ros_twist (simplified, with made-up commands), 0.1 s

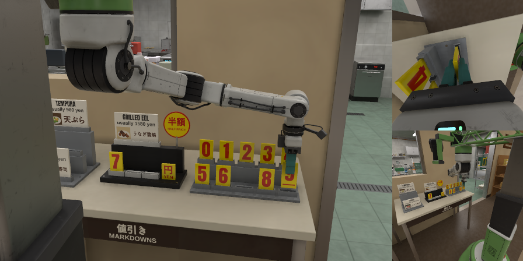R 722 -478 105, 0 0 -100, -99 11 0, 11. Base. Camera -403 -253 575, 95 7 -29, 8 -100 1

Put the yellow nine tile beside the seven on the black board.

twist: {linear: {x: 0.101, y: 0.049, z: 0.098}, angular: {x: 0.00, y: 0.00, z: 0.00}}
gripper: {position: 0.000}
cmd_vel: {linear: {x: 0.000, y: 0.000}, angular: {z: 0.00}}
